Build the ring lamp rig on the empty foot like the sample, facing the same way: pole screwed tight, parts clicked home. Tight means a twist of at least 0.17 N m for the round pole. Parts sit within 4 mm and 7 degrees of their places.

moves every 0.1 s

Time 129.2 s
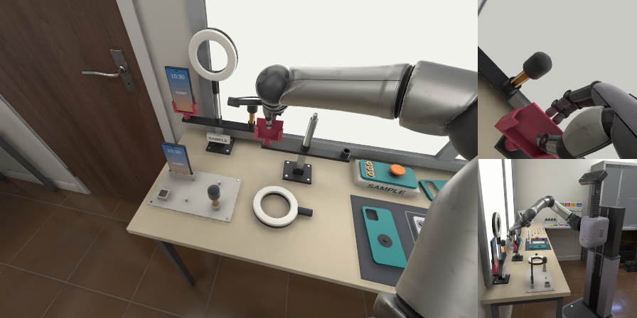C547 R522591370504600507527492596027t512518604i519557605m505557605r491534551e567532293 E490548

R499498499t500497501i500506500r500499505
Rt500502500
Rt500502500
Rr500500501
hold
R499497500
R499488499
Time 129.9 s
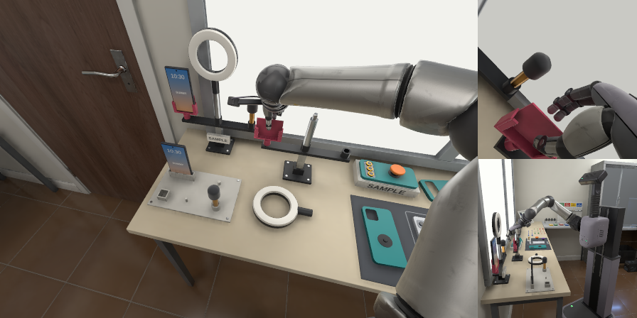C547 R522591371504600507527492596030t513518605i519560605m505560605r491534555e567532293 E490548

R495478499
R481475495
R463480492499499501500
R448490489498499501500
R440499487498499501500
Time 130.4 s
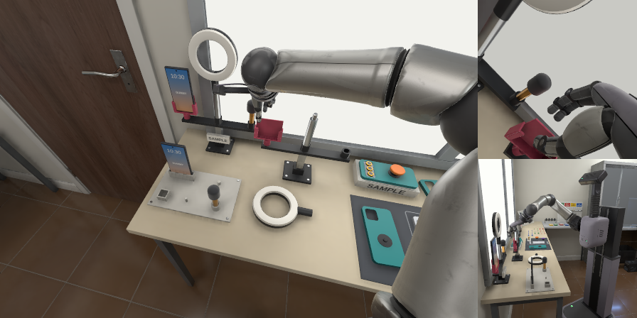C547 R513583369503600507526493596030t513518605i519560605m505560605r491534555e561528293 E490548

R437505486498499501500
R437508486498499501500
R436508486498498501500
R436508486498498501500
R436508486498499501500
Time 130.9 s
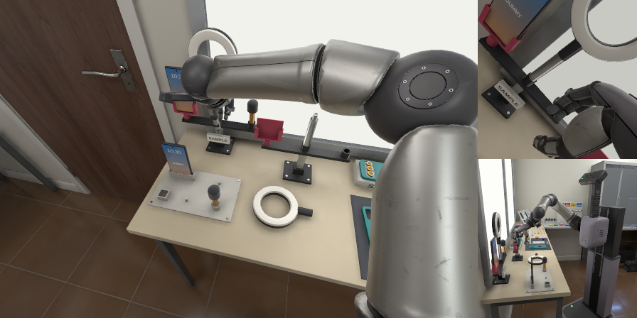C547 R486586363502600503524496597030t513518605i519560605m505560605r491534555e542528298 E490548

R436508486498499502500
R437509486498499502500
R441511487498498501500
R453514489
R467517492499499501500
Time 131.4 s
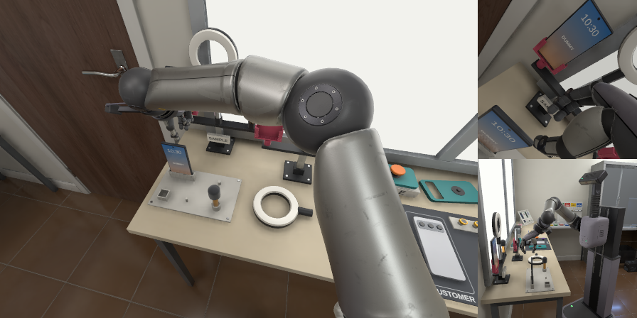C547 R461591358501600500523500597030t513518605i519560605m505560605r491534555e522534299 E490548

R482513495
hold
hold
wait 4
R501499500
hold
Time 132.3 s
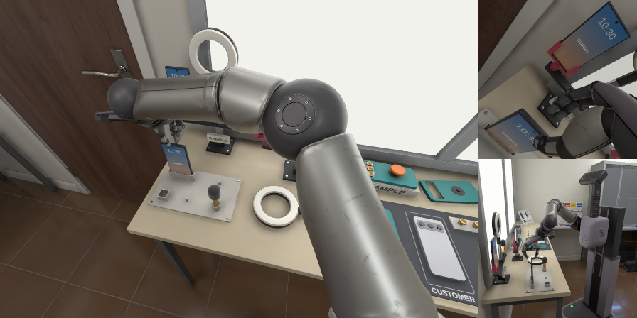C547 R456594357499600500522500597030t513518605i519560605m505560605r491534555e519536300 E490548

hold
hold
R500507498500500499500t500505500i500496500m500495500
R499515497t500506500i500495500
R499521497i500495500m500494500
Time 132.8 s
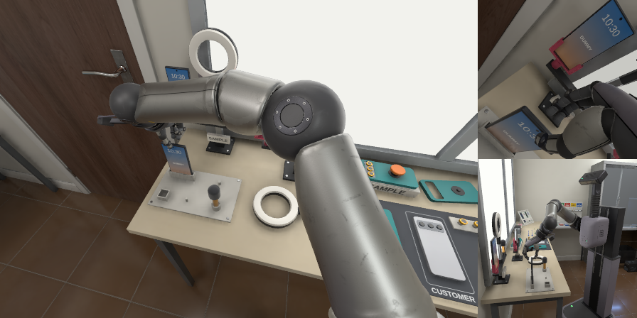C547 R457597357500600500522500597022t513522605i519557605m505556606r491534555e518537300 E490548

R499521498t500505500i500494500m500494500
R500514499t500504500i500495500m500494500
Rt500505500i500494500m500494500
Rt500505500i500494500m500494500
Rt500505500i500494500m500494500
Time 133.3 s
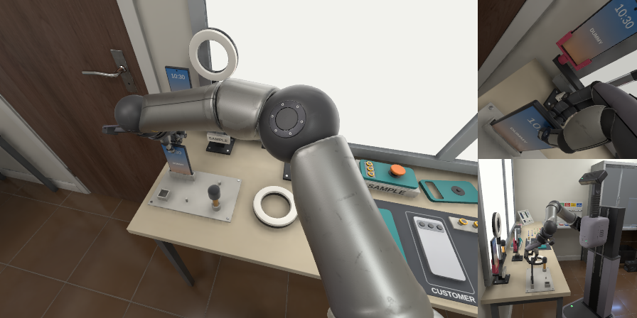C547 R457602356500600500522500597007t513528605i520548606m505548606r491534555e518538301 E490548

Rt500505500i500494500m500494500
Rt500502499m500498499
Rt500508497i499497498m500497497
Rt501514495i499495497m499495496r500500498
Rt501517494i499494497m499493497
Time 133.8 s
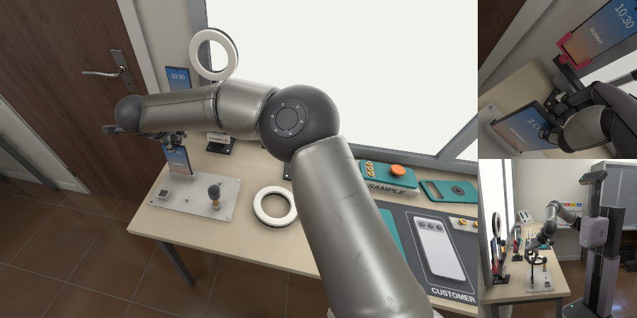C547 R457602356500600500522500597004t513529605i520546605m505546605r491534554e518538301 E490548

Rm499493497r500500498
Rr500500498
Rt502515495i498493497r500500498
R499493499r500500498
R499483499
R501471499r500500498
R505462500
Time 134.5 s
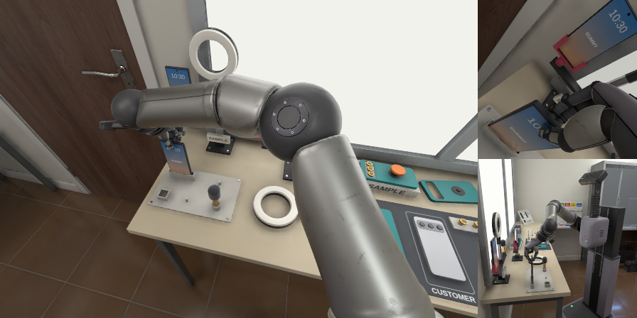C547 R457598356500600500522500597004t513530605i520546605m505546606r491534550e518537300 E490548

R515459501
R530460503r500501498
R544464506
R553466508
R557468508500499500500
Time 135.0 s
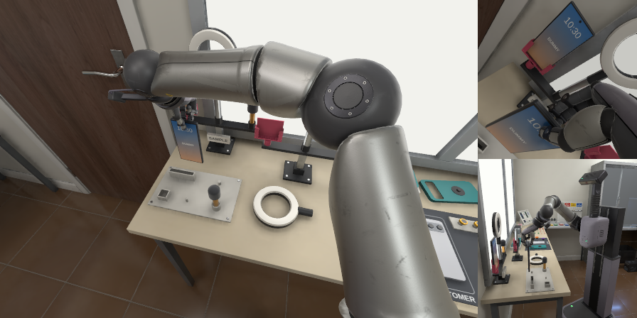C547 R469582359500600500522500597004t513530605i520546605m505546606r491535548e530529298 E490548

R558469508r500501499
R559469508
R559469508
R559469509
R559469508
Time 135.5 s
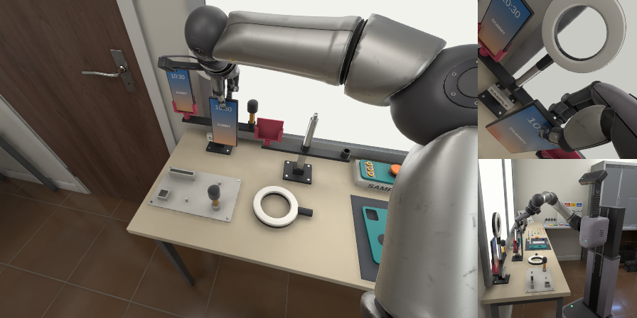C547 R494569363500600500521500598004t513530605i520546605m505546606r491536547e551526294 E490548

R558469508
R558469508
R552476508
R542489506
R528498504
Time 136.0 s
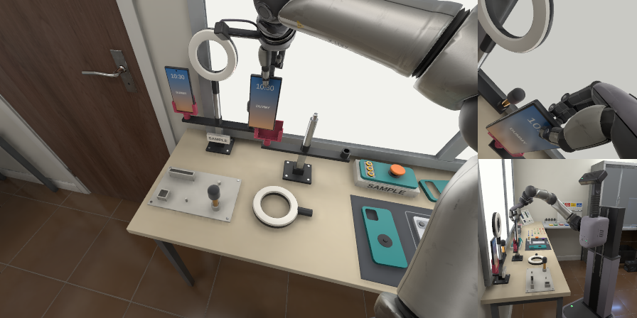C547 R518558366500600500521500598004t513530605i520546605m505546606r491536547e565526289 E490548

R514502502
hold
hold
hold
hold
hold
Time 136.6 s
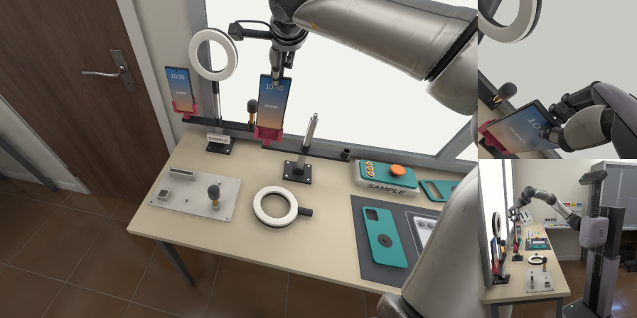C547 R522559367500600500522500598004t513530605i520546605m505546606r491536547e568527289 E490548

R498499498
hold
hold
R498498499
hold
hold
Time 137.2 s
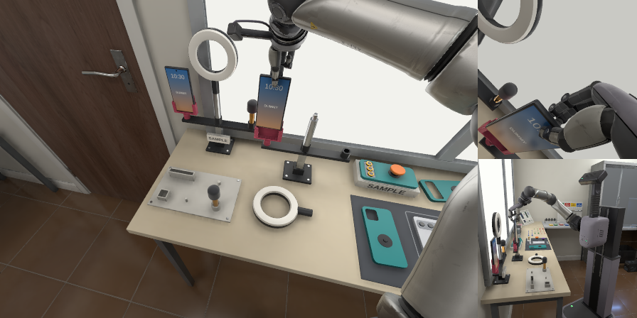C547 R521559367500600500522500598004t513530605i520546605m505546606r491536547e567527289 E490548

hold
R499499499500499500500
R500499500501498499500
R500499501501497499500
R500499502501497499500
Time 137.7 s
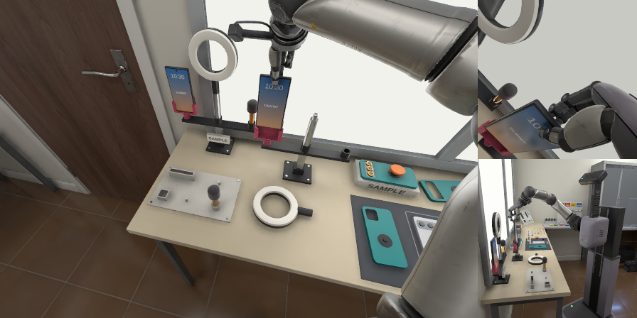C547 R522559367501600500519499598004t513530605i520546605m505546606r491536547e568527289 E490548

R500500502501497499500
R499501501
R499503500
R499504499500499499500
R499504499
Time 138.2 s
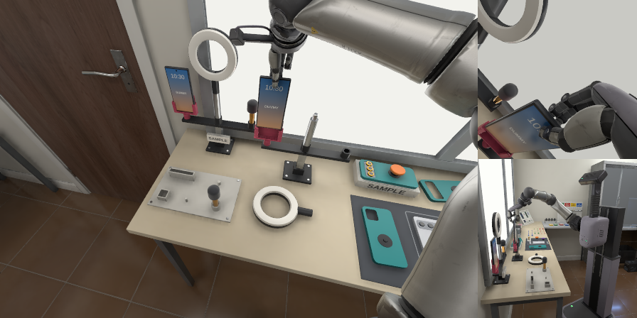C547 R522561368502600501517499599004t513530605i520546605m505546606r491536547e568528289 E490548

R499504499
R499505499
R499506499
R499506499
R499506499t500515495i498492497e501499499
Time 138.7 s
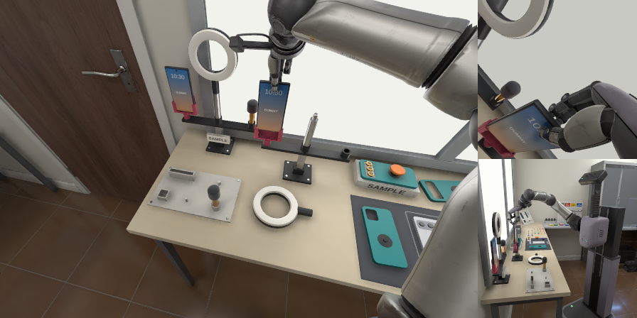C547 R522563368502600501517499599004t513530605i520547605m505546606r491536547e569529289 E490548

R499506499e501499499
R499506499e501500499
R499506499
R499506499
R499506499
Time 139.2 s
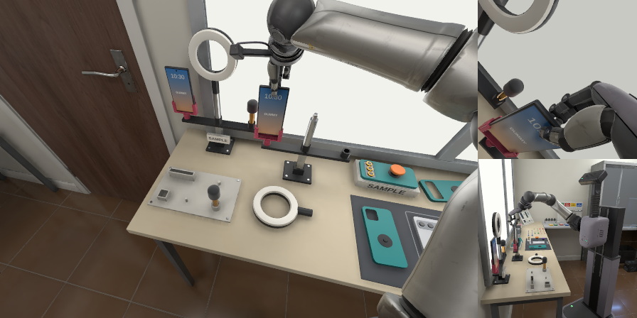C547 R522566368502600501517499599004t512530605i519547605m505546606r491536547e569529289 E490548

R499506499
R499506499
R500505499
R500505499
R499504499
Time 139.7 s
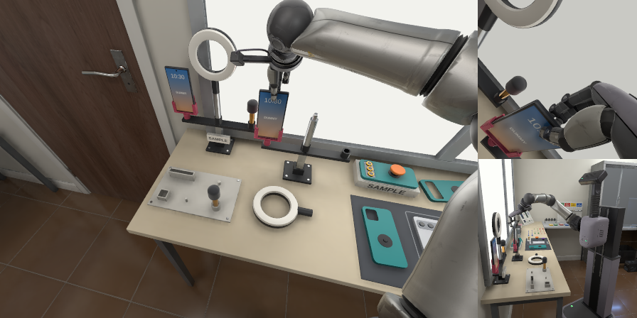C547 R522569368502600501517499599004t512530605i519547605m505546606r491536547e570530290 E490548

R499504499
R499504499
R499505499
R499499499
hold
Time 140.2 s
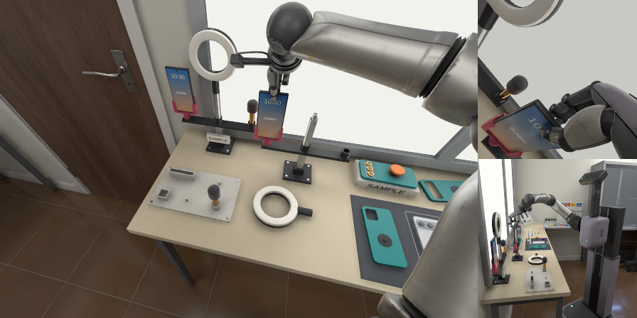C547 R522570368502600501517498599004t512530605i519547605m505546605r491536547e570530290 E490548

hold
R499499500
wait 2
Rt501509497i499495498m500496498
Rt500502500i500499500m500499500
Rt500499500i500501500m500501500
Rt500498500i500503500m500503500
Rt500497500i500504500m500504500
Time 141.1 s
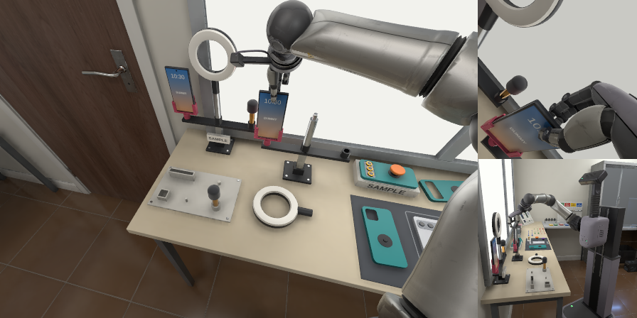C547 R522570368502600501517499599008t512528605i519549606m505548606r491536547e570530290 E490548

Rt500494500i500507500m500507500r500499501
Rt500487500i500514500m500514500r500499504
Rt500480500i500520500m500521500
Rt500483499i500517499m500518499r500499505
Ri501511499r500499504
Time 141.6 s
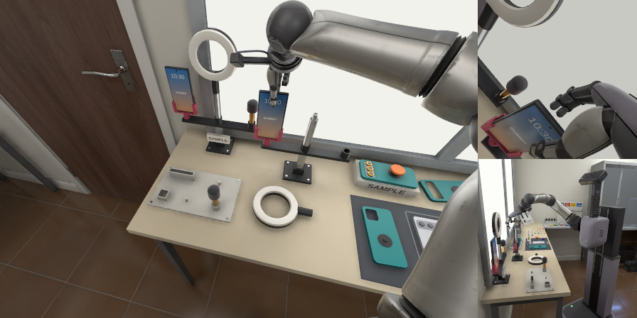C547 R522570368502600501517499599049t512508605i519570605m505570605r491534552e570530290 E490548

Rr500499504
Rm501501500
hold
hold
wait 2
R499494499
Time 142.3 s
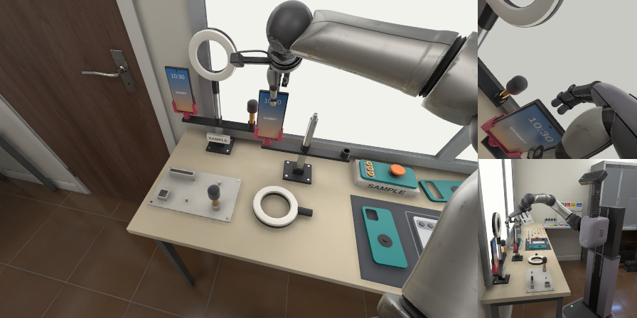C547 R522570368502600501517499599055t512506604i520573605m506573605r491534555e570530290 E490548

R499484499
R496474494
R490471484
R482477472500501501500
R476494461
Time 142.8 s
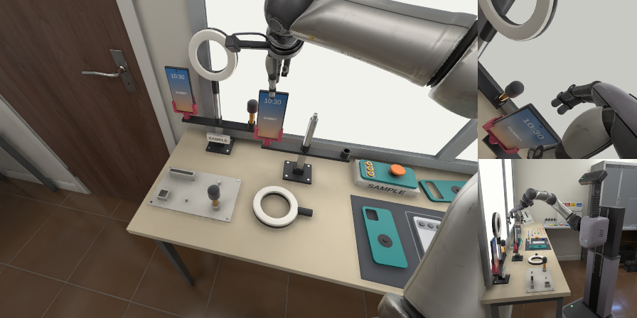C547 R519561364502600501517499599055t512506604i520573605m506573605r491534555e568527287 E490548

R471511454
R470524451500501500500
R469530452
R468534454499501500500
R467536457499501501500
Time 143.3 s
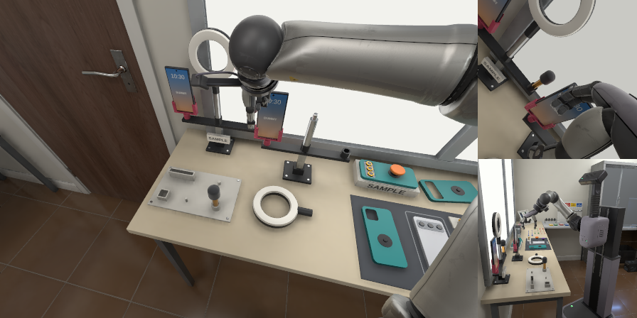C547 R507570345502600501518498598055t512506604i520573605m506573605r491534555e568523284 E490548

R466540460499502501500
R466544466
R465548474499502501500
R466551482
R467552488
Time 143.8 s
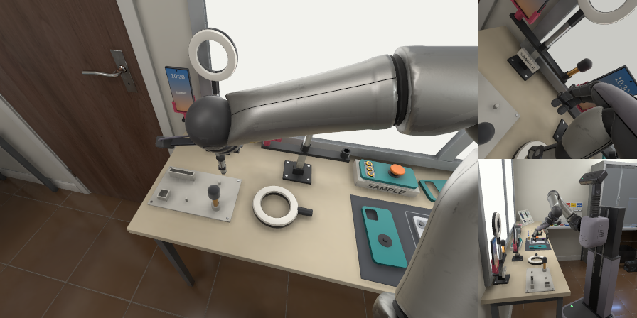C547 R493589332500600500521499598055t512506604i520573605m506573605r491534555e557521288 E490548

R472550492500501501500
R479544495500501501500
R487533497
R493519498
R497508499
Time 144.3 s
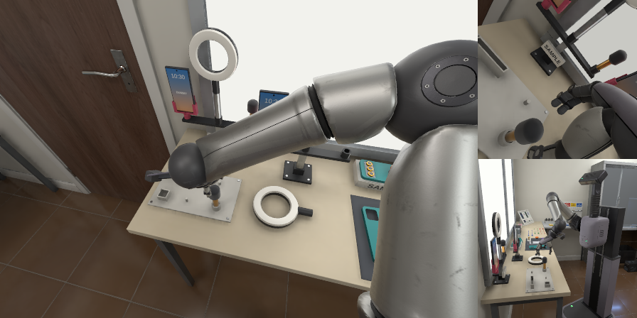C547 R485606329500600500522500598055t512506604i520573605m506573605r491534555e545525295 E490548

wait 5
R500499500
hold
hold
R501509500t500506500i500494500m500495500
R501518500499501499500
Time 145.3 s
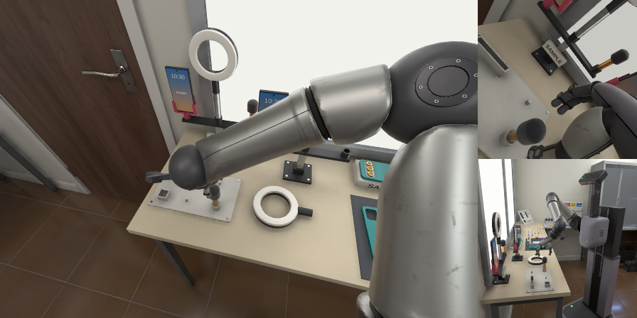C547 R485607330499600500522500598053t512506604i520572605m506572605r491534555e545525295 E490548

R501526499t500506500i500494500m500495500
R500526500t500505500i500495500m500495500
R499518499t500504500i500495500m500495500
R500509499t500504500i500495500m500495500
Rt500504500i500496500m500495500
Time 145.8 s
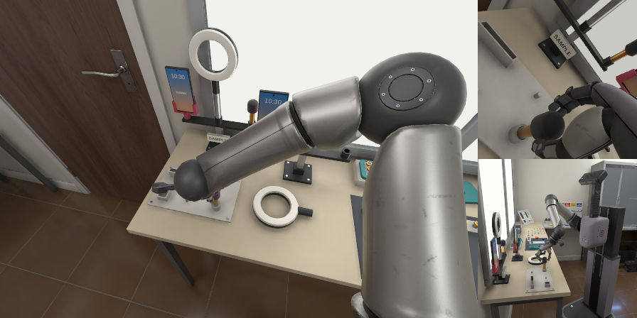C547 R485616330500600499523501597036t512514604i520563605m506563605r491534555e541529298 E490548

Rt500504500i500496500m500495500
Rt500504500i500496500m500495500
Rt500503500i500496500m500495500
Rt500504500i500496500m500495500
Rt500499500i500501500m500497500
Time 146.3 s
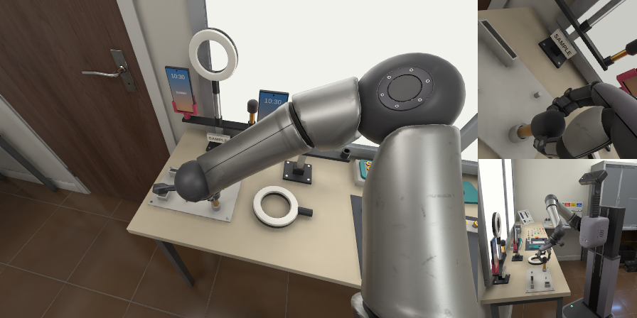C547 R485616330500600499523501597027t512518604i520558605m506557605r491534555e541529298 E490548

Rt501505499i499499500m500498499
Rt501511498i499497499m499497498r500500498
Rt501514497i499495499m499496498
Rt500509498i500496499r500500497
R499493499t500509498i500494499m500495498
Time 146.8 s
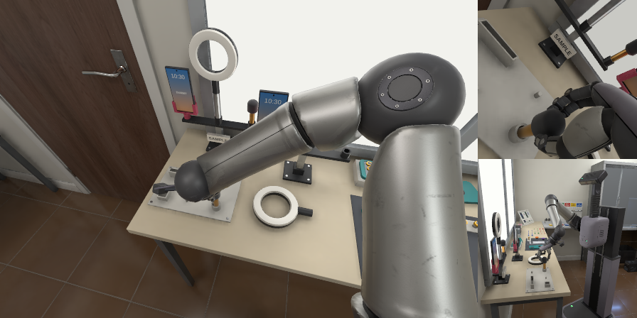C547 R485616330500600499523501597025t513520604i520558605m505557605r491534553e541529298 E490548

R499483499r500500498
R504472499t501510498i499494499r500500498
R514466498r500500498
R528465497t501511498m500495499r500501498
R544470495r500501498
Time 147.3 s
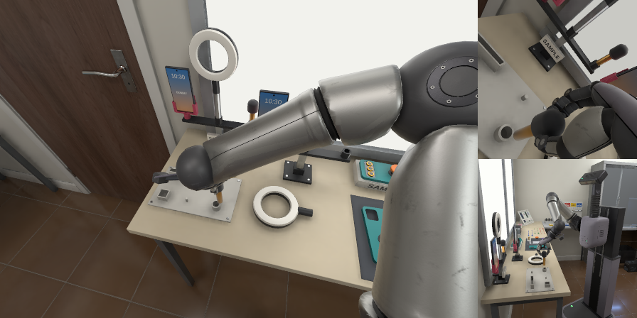C547 R489606329500600499523501597025t512519604i520558605m505556605r491534550e549524294 E490548

R555475495r500501498
R561478494t501513497i499493498m500494498r500501498
R563480497t501514497m500493497
R563481500r500501499e569523466
R562481505e569540471
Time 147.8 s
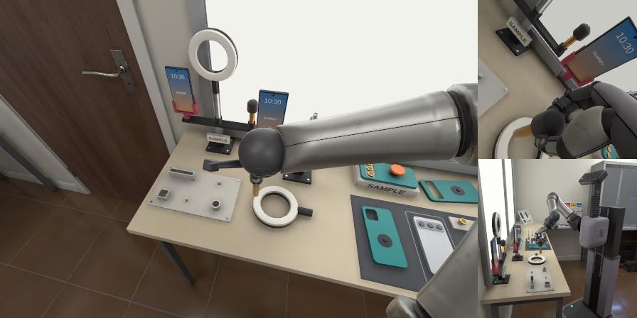C547 R514596328500600499523501597025t512519604i520558605m505556605r491536547e577527281 E490548

R561482511m500494498e565556477
R561483517e556564480
R561484522e544559480
R559484525e533552481
R558484528501500499500
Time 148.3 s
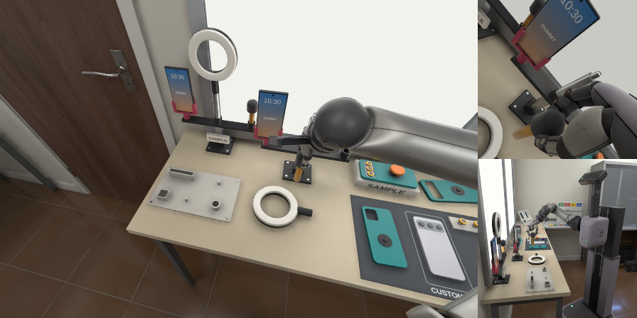C547 R540589336500600499522501597025t512519604i520558605m505556605r491536547e599550272 E490548

R557485531
R556485533
R555486533
R555486533
R549491529
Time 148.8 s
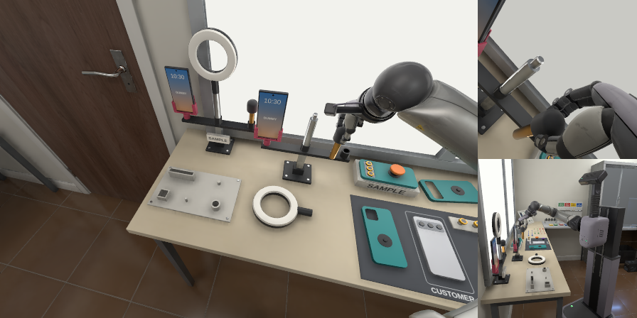C547 R564583349500600500522500597025t512519604i520558605m505556605r491536547e603559268 E490548

R538500523
R524506515
R512506508
hold
hold
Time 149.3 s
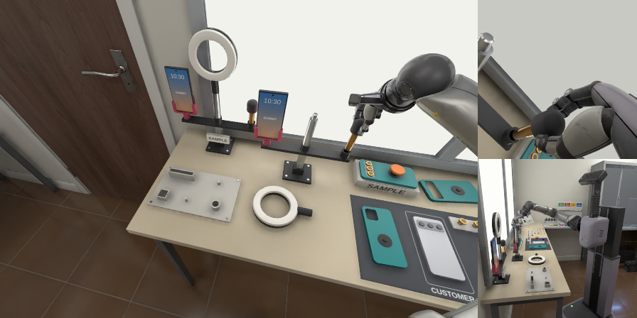C547 R575584356500600500522500597025t512519604i520558605m505556605r491536547e603560268 E490548

hold
hold
hold
R498499500
hold
hold
R498499499
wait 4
R500500500499500501500
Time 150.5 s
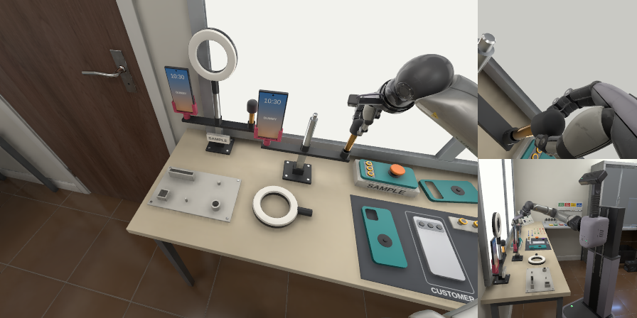C547 R575584356500600500522500597025t512519604i520558605m505556605r491536547e603559268 E490548

hold
R500502500
R500503499
R500504499
R499504499
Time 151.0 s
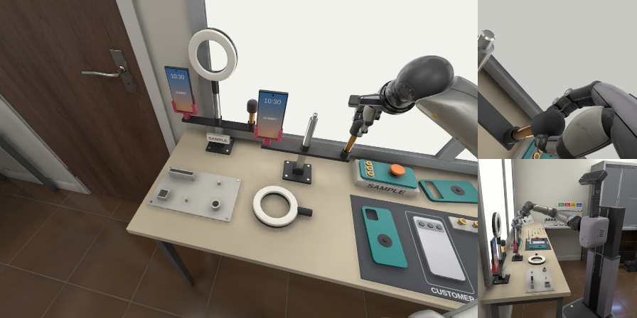C547 R575585356499600499522501597025t512519604i520558605m505556605r491536547e603560268 E490548

R499505500
R499506500
R499506500
R499506499
R499506499
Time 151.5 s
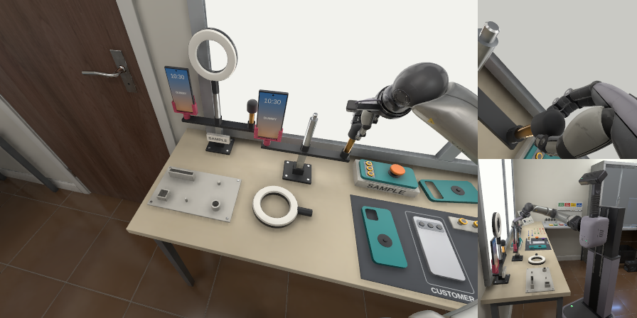C547 R575588356499600499522501597025t512519604i520558605m505556605r491536547e603561268 E490548

R499506499
R499506500
R499505500
R499505500
R499505499
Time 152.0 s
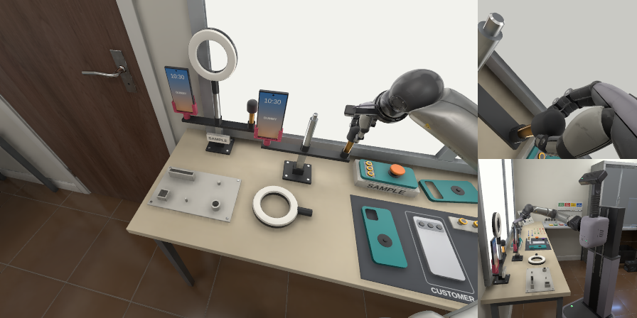C547 R575590356499600499522501597025t512519604i520557605m505556605r491536547e604562267 E490548

R499506499
R499499500
hold
hold
hold
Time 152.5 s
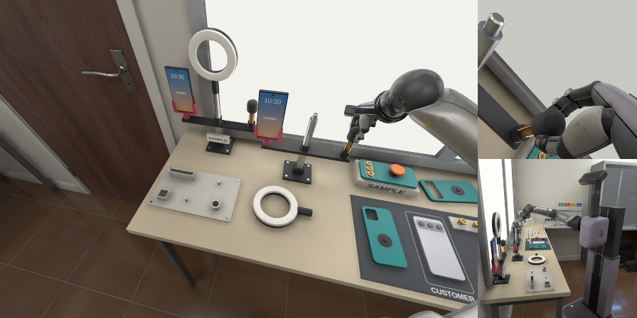C547 R575590356499600499522501597025t512519604i520557605m505556605r491536547e604562267 E490548

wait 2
Rt500507498i500497499m500497499
Rt500501500i500499500m500499500
Rt500498500i500501500m500501500
Rt500497500i500503500m500503500
Rt500497500i500504500m500504500
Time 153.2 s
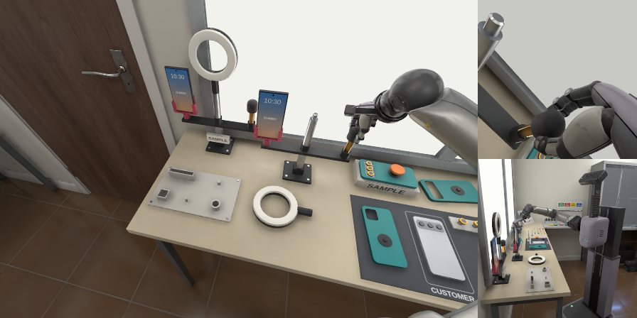C547 R575590356499600499522501597029t512517604i520559605m505557605r491536547e604562267 E490548

Rt500497500i500504500m500504500
Rm500505500r500499503
Rt501499500i500502500r500499504
Rr500499504
Rr500499505
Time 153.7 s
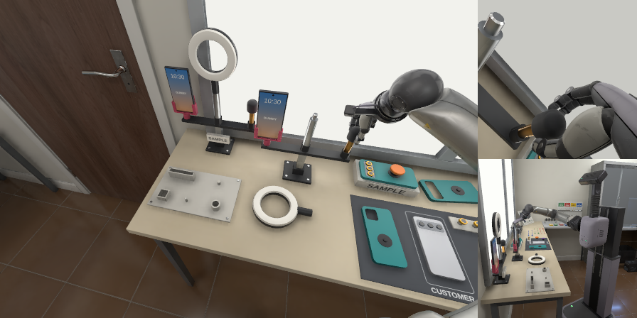C547 R575590356499600499522501597037t512514604i520563605m506563605r491535551e604562267 E490548

R499495499
R499487499r500499503
R499481499r500500502
R499477499
R499481499
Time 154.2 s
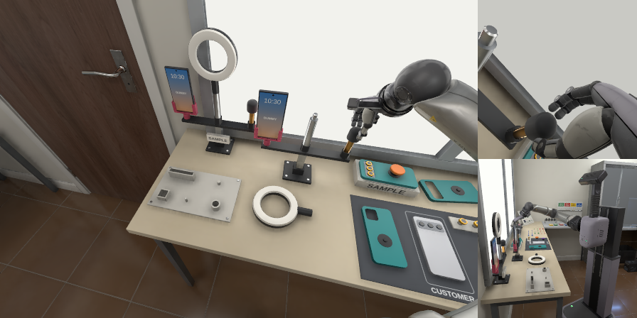C547 R575585356499600499522501597037t512514604i520564605m506564605r491534555e603560268 E490548

R499488499
R500495499501500499500
hold
R499499499
R499499499500500500500
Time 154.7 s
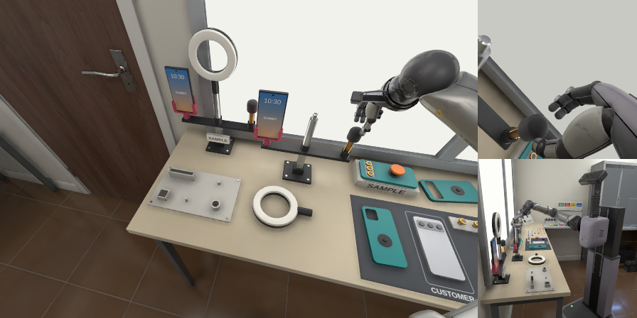C547 R576582356500600500522500597037t512514604i520564605m506564605r491534555e603559268 E490548

Rt500504500i500496500m500496500
Rt500505500m500495500
Rt500505500i500496500m500495500
Rt500504500i500496500m500495500
Rt500504500i500496500m500495500
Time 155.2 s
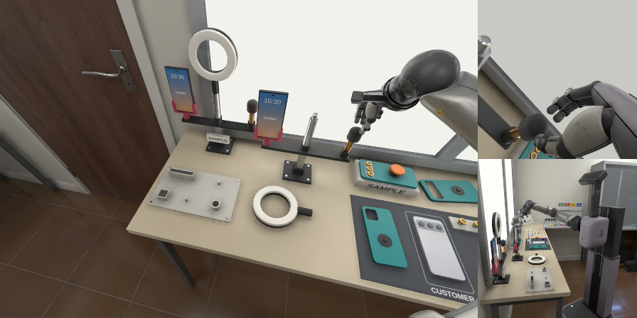C547 R576582356500600500522500597026t513520604i520558605m506557605r491534555e603559268 E490548

Rt500504500i500496500m500495500
Rt500504500i500496500m500495500
Rt500504500i500496500m500495500
Rt500504500i500496500m500495500
Rt500504500i500496500m500495500
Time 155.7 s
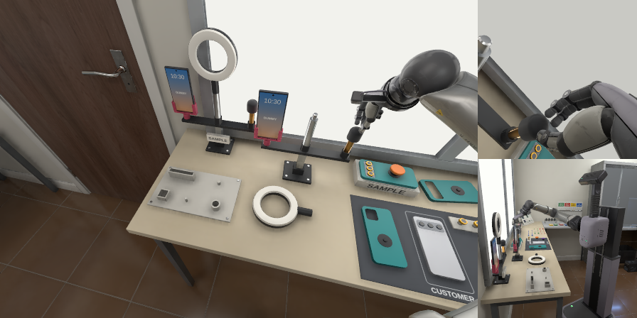C547 R576582356500600500522500597013t513525604i520552605m506550605r491534555e603559268 E490548

Rt500504500i500496500m500495500
Rt500504500i500496500m500495500
Rt500505500i500496500m500495500
Rt500505500i500495500m500496500
Rt500505500i500495500
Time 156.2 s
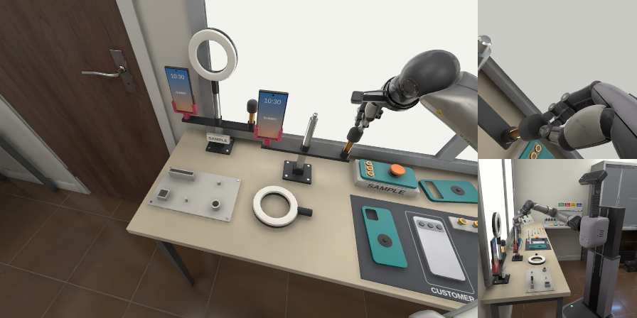C547 R576582356500600500522500597000t513532605i520546605m506543606r491534555e603559268 E490548

Rt500505500i500495500
R499500500t500503500i500498500m500499500
R499505500t501513495i498494497m499493496r500500499
R499510500t503527486i496487494m498487492r500500497
R499514499t502520491i497491496m498489494
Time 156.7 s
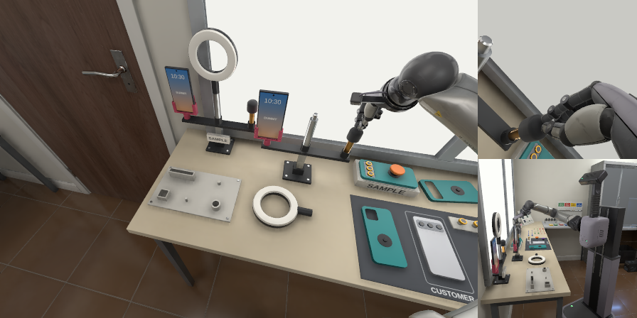C547 R576583356500600501522499597000t513537604i520544605m505539604r491534554e603560268 E490548

R499519499t501513494i498493497m499493497
R500522500t500505498i499496499m499497500r500500498
R501523502t500504499r500500499
R500523502t500503499m500497499
Rr500500501
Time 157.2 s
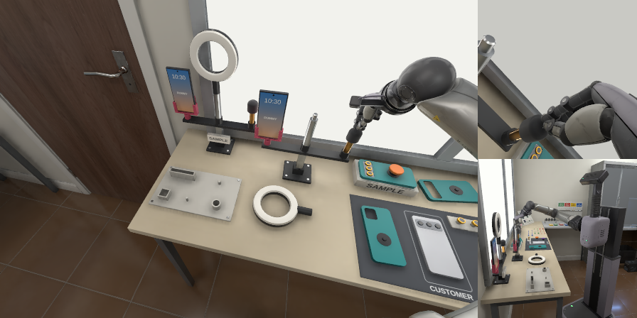C547 R576583357500600503522497597000t513539603i520544606m505539605r491534552e604561269 E490548

hold
R500522502
R500515502
R500508502
R500502502
R500498501
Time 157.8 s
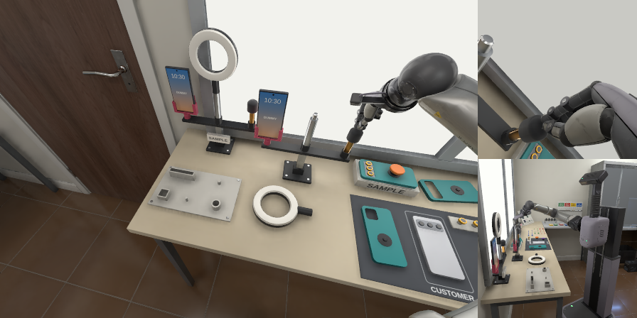C547 R576583356500600501522500597000t514538603i520543606m505539605r491534553e603560268 E490548

R499497500m500499499
Rt500506498i499495498m500499498
Rt500507498
Rt500508497i499494498m499498498
Rt500509496i498494497m499497498
